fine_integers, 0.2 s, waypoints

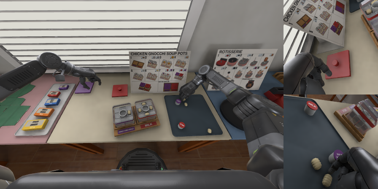R 486 -318 19, 1 0 -100, -47 88 0, 19, tips 15 23 125, 15 71 126, 6 44 74, -10 40 66, -22 39 60. L 489 290 162, 1 0 -100, -50 87 -1, 33, tips 15 -13 124, 15 -80 125, 6 -43 74, -10 -41 66, -21 -39 60. Base. Head -1 50. Camera 85 0 587, 62 -1 -79, -1 -100 0
48607,-31826,1932,-7674,30391,38,1928,1499,2320,12456,1511,7123,12585,646,4372,7410,-954,3987,6637,-2155,3870,5958,48880,28981,16214,-8058,30291,-107,3326,1467,-1348,12395,1491,-8030,12541,636,-4319,7384,-959,-4058,6623,-2105,-3900,5950,0,0,0,-95,8731

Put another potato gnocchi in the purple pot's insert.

48605,-31887,1867,-7606,30414,22,1083,1499,2920,12456,1514,6423,12586,638,4337,7343,-958,3987,6650,-2139,3871,5963,48898,28961,16217,-8059,30287,-99,3361,1479,-1345,12396,1497,-8083,12540,637,-4400,7313,-962,-4064,6624,-2083,-3893,5953,-9,4,1,-97,8724
